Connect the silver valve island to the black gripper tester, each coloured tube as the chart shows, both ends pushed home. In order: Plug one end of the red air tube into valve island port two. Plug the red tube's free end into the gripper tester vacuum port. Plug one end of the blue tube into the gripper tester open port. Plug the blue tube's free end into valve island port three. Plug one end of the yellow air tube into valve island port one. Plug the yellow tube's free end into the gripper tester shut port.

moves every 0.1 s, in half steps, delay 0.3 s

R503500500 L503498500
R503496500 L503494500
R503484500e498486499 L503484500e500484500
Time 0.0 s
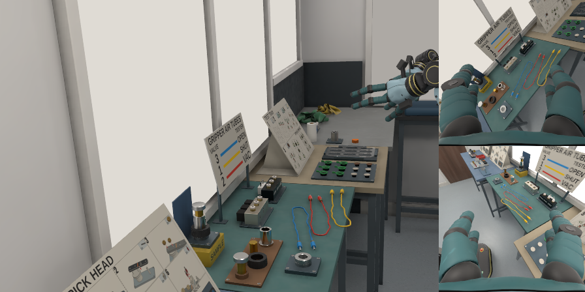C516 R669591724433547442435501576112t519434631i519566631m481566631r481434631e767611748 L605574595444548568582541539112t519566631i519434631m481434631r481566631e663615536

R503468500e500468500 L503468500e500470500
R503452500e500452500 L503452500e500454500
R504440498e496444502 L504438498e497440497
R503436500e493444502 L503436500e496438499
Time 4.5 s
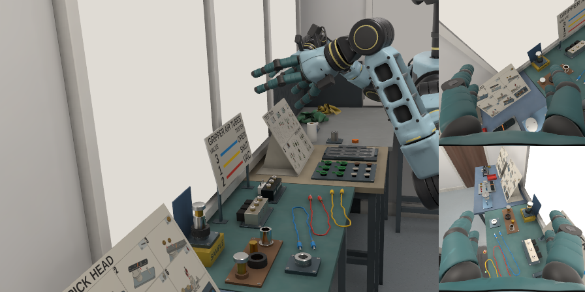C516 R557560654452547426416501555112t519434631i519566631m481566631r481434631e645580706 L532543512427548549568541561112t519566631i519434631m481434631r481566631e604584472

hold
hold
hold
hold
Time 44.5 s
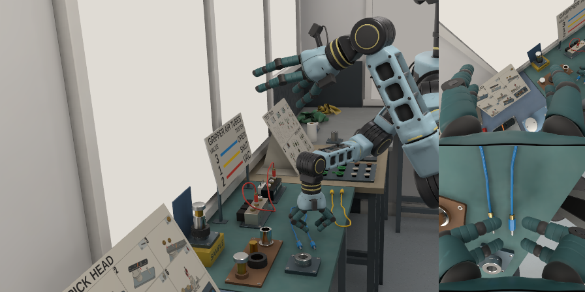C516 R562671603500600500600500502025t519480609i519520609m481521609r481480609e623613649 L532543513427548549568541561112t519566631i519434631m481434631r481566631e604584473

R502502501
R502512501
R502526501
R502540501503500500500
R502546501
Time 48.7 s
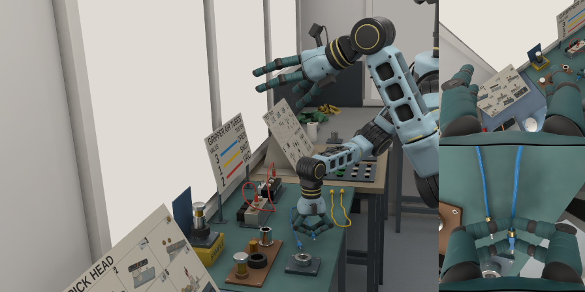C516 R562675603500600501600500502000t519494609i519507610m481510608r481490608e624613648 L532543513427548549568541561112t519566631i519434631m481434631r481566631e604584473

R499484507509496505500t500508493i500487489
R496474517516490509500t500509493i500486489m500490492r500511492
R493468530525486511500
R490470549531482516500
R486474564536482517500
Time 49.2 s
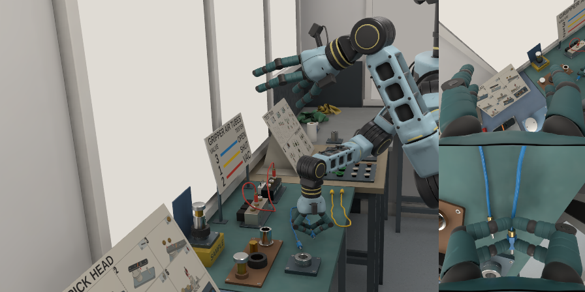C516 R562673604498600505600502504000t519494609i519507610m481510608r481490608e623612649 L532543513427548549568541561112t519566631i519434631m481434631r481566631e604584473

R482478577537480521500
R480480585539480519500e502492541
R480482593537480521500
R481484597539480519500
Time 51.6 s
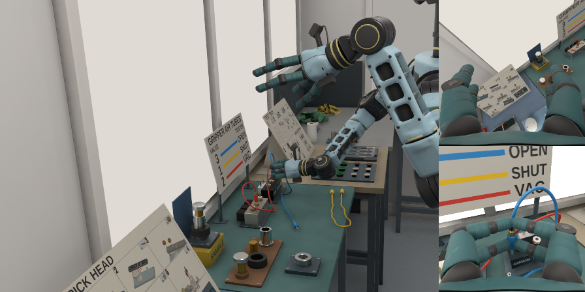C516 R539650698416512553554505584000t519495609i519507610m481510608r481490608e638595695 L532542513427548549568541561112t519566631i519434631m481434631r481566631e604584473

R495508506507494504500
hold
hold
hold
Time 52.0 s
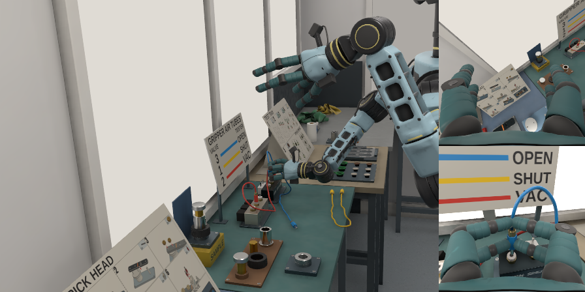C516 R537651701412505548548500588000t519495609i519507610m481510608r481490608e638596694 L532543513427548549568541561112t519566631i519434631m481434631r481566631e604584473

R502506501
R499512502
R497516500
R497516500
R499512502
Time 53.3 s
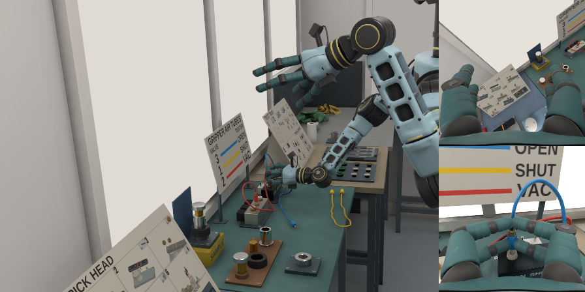C516 R535656701412504547547500588000t519495609i519507610m481510608r481490608e635599691 L532542513427548549568541561112t519566631i519434631m481434631r481566631e604584473

hold
hold
hold
hold
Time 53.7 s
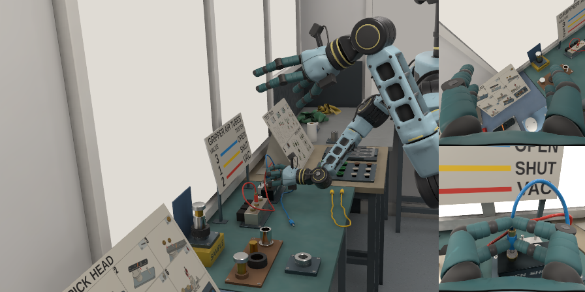C516 R535657701412504547547500588000t519495609i519507610m481510608r481490608e635600690 L532543512427548549568541561112t519566631i519434631m481434631r481566631e604584473

hold
hold
R502506501
R502510501
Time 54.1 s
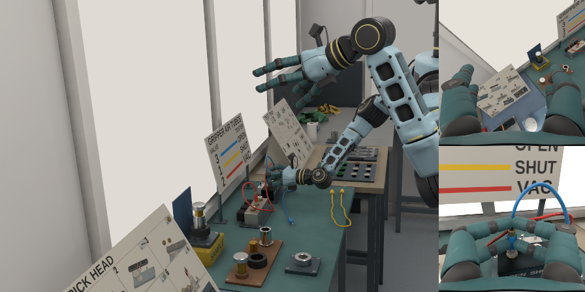C516 R535657701412504547547500588000t519495609i519507610m481510608r481490608e635600690 L532543513427548549568541561112t519566631i519434631m481434631r481566631e604584473

R502516501
R502518501
R502522501
R502522501
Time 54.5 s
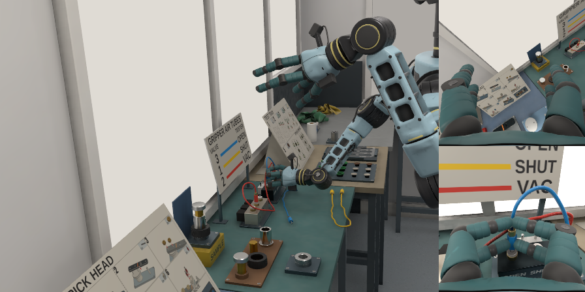C516 R535657701412504548548500588000t519495609i519507610m481510608r481490608e635600689 L532542513427548549568541561112t519566631i519434631m481434631r481566631e604584473

R503520503
hold
hold
hold
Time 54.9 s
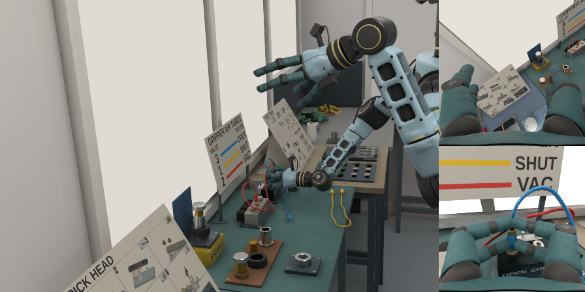C516 R535659701412504548548500588000t519495609i519507610m481510608r481490608e634601687 L533542512427548549568541561112t519566631i519434631m481434631r481566631e604584473

hold
hold
hold
R502506501
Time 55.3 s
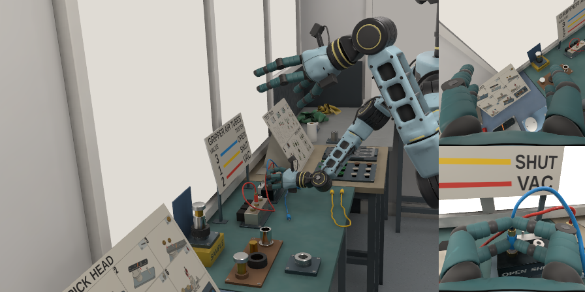C516 R535659701412504548548500588000t519495609i519507610m481510608r481490608e634601687 L533542512427548549568541561112t519566631i519434631m481434631r481566631e604584473

R502502501
R502498501
R502494501
hold
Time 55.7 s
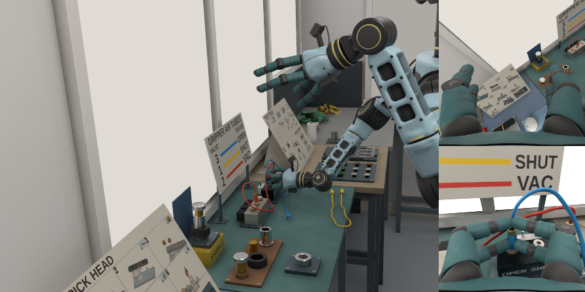C516 R535659701412504548548500588000t519495609i519507610m481510608r481490608e634601687 L533542512427548549568541561112t519566631i519434631m481434631r481566631e604584473

hold
hold
hold
R502498501t500503495i500492492m500494495r500506495
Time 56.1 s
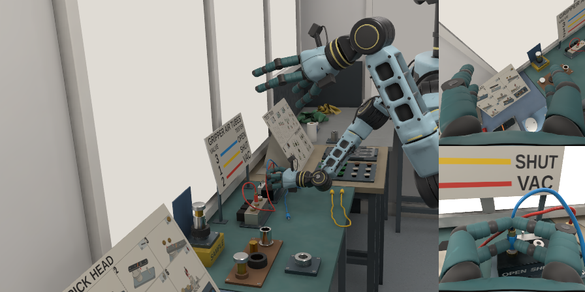C516 R535659701412504547548500588000t519495609i519507610m481510608r481490608e634601688 L532543513427548549568541561112t519566631i519434631m481434631r481566631e604584473

Rt500493498i500504497m500503499r500497499
Rt500488500i500512499m500509501r500490501
R506498500t500488501i500514500m500511502r500489502
R510500498t500490501m500510502r500490502
R519500493m500505501r500496501
R527496489i500502500
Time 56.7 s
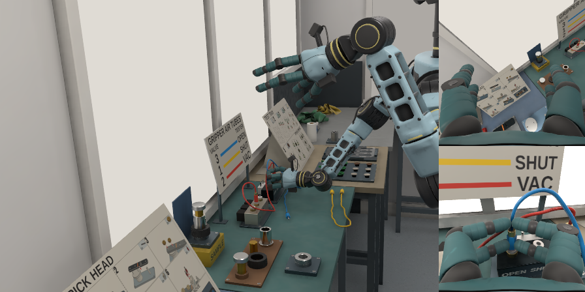C516 R535659701412504547548500588004t519489608i519510608m481512607r481488607e634601688 L532542513427548549568541561112t519566631i519434631m481434631r481566631e604584473

R537490481
R542486478497500500500m500499500
R538486480491506498500
R530488486482510493500
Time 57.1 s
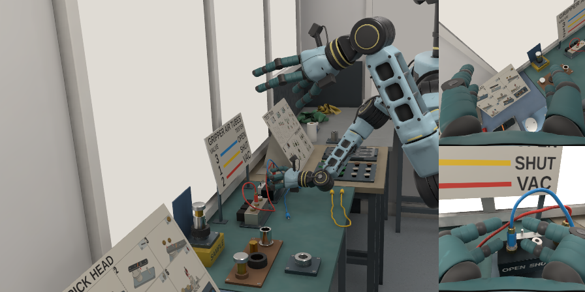C516 R538659700412504547548500588025t519480609i519521609m481521609r481479609e637600691 L532543513427548549568541561112t519566631i519434631m481434631r481566631e604584473

R519492490475516487500
R512496489469518484500
R507500488466520482500
R504502485464520480500
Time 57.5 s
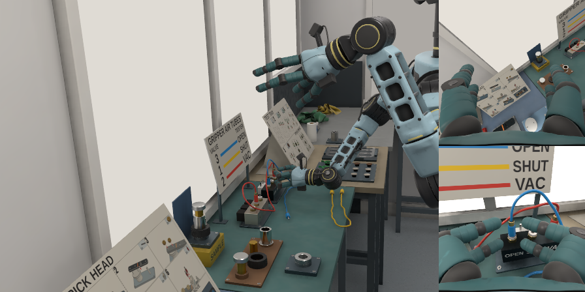C516 R544657696414508550550503587025t519479609i519521609m481520609r481480609e640599694 L532542513427548549568541561112t519566631i519434631m481434631r481566631e604584473

R501504483463520479500
R500506479464520478500
R499508476464520478500
R499508473467520477500
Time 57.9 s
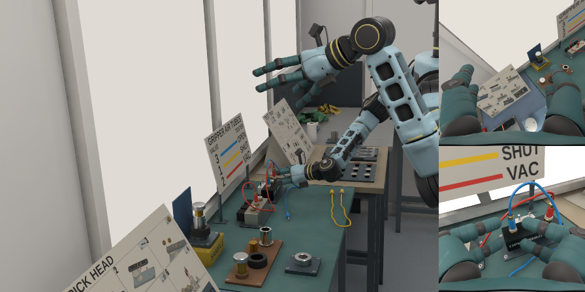C516 R545657694423530556562514578025t519479609i519521609m481520609r481480609e641596696 L532543513427548549568541561112t519566631i519434631m481434631r481566631e604584473

R499508470467520477500
R499508467465520476500
R500508466465520476500
R501508464467520474500
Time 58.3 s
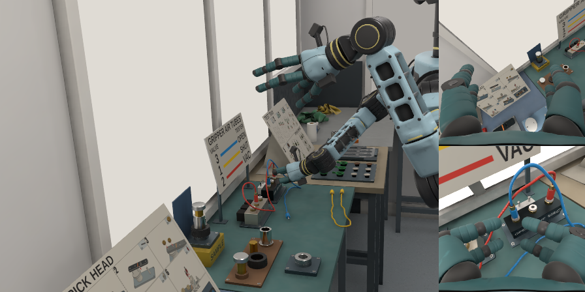C516 R545659690435551556573520566025t519479609i519521609m481520609r481480609e638596695 L532543513427548549568541561112t519566631i519434631m481434631r481566631e604584473

R502506463467522474500
R504506461467522474500
R504506459465522476500
R505506460467522477500
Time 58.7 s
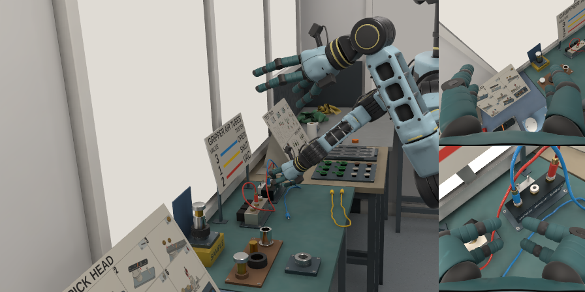C516 R545661685448568552582521554025t519479609i519521609m481520609r481480609e635595693 L532543513427548549568541561112t519566631i519434631m481434631r481566631e604584473

R505506457467522477500
R508506457467522477500
R510508457467524477500
R512508455466524479500
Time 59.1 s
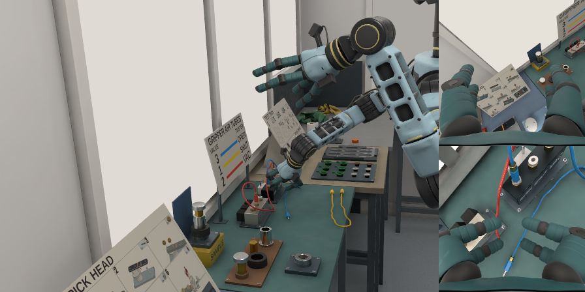C516 R546663677468585541591517537025t519479609i519521609m481520609r481480609e629596688 L532543513427548549568541561112t519566631i519434631m481434631r481566631e604584473

R512510455464524480500
R512512458466524482500
R511516465469522484500
R510518469472520487500
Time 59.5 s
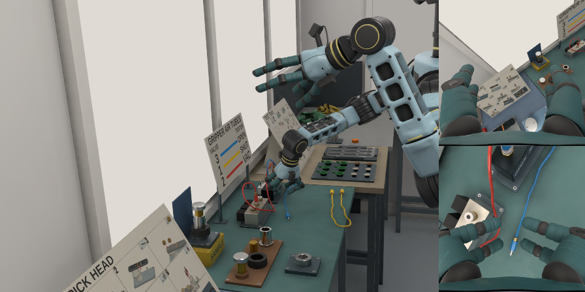C516 R548665669483594528597511522025t519479609i519521609m481520609r481480609e625596685 L532543513427548549568541561112t519566631i519434631m481434631r481566631e604584473

R510520479476518491500
R507518485480516493500
R506516492485512496500
R504514495490508497500
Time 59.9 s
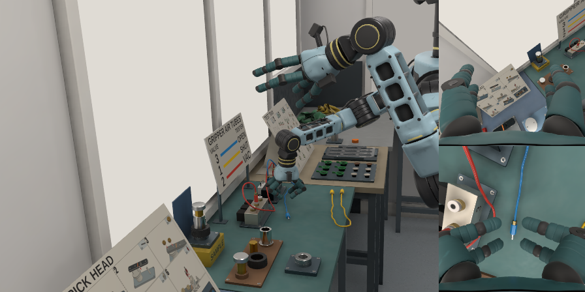C516 R550668661496600509600503506025t519479609i519521609m481520609r481480609e623598680 L532543513427548549568541561112t519566631i519434631m481434631r481566631e604584473

hold
hold
hold
hold
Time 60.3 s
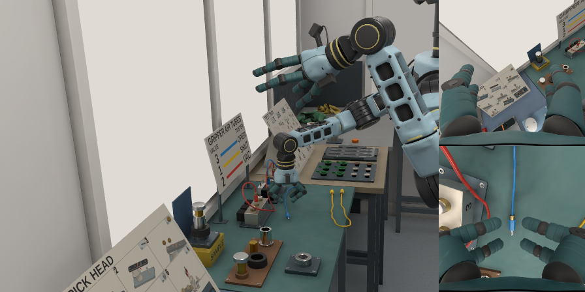C516 R550671660500600501600500499025t519479609i519521609m481520609r481480609e623599679 L532542513427548549568541561112t519566631i519434631m481434631r481566631e604584473

R504512501
R504528501499502502500
R504542501
R502546501
R502544501500502500500
